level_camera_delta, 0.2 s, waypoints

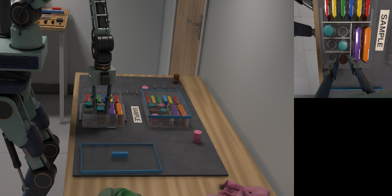R -128 742 1522, 0 100 0, 92 0 39, 35. Base. Camera 822, 3 41 91, 100 -8 0

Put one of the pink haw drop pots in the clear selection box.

R500468500 B500500500
